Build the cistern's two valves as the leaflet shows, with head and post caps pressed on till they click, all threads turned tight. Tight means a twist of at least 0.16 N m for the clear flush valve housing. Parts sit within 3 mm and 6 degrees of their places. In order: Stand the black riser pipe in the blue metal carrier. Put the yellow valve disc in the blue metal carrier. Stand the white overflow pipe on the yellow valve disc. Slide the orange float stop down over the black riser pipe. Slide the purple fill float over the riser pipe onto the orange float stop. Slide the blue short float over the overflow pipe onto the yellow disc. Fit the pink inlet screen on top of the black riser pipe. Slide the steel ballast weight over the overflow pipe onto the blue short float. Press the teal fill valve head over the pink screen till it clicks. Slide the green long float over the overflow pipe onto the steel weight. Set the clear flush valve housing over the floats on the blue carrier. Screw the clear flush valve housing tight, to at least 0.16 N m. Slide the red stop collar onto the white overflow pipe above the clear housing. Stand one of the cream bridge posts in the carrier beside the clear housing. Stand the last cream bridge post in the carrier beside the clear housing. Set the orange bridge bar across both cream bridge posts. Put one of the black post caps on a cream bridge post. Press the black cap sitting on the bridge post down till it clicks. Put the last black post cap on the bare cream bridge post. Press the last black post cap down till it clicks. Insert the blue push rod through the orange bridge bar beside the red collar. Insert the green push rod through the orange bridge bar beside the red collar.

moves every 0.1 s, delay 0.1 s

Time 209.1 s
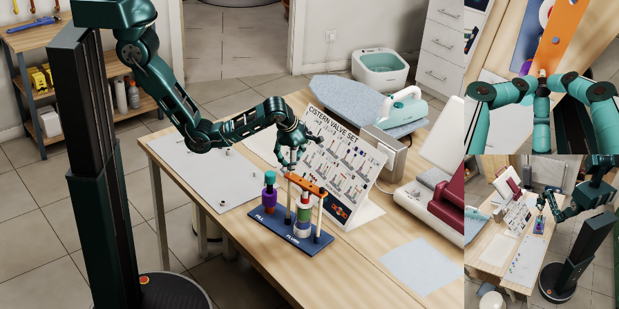C535 R542790644500600500417500444012t500487652i513508652m487507652e470763647

R500500501499500500500
R500500500
hold
R500500500
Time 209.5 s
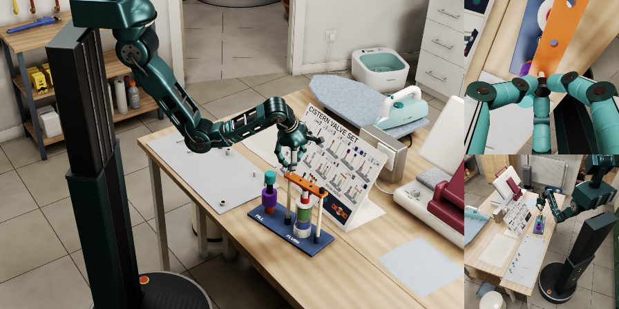C535 R542790644500600500417500444012t500487652i513508652m487507652e470763647

R500503501
R501507501
R501508501499500500500
R500508501i484491491m516492490
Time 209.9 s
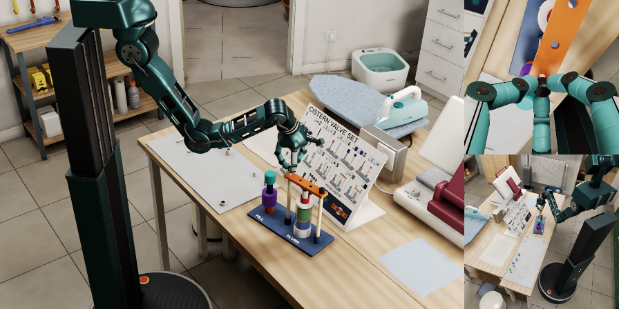C535 R542792644500600499417500444012t500487652i513508652m487507652e470763647

R500508500
R500507500
hold
R500501500
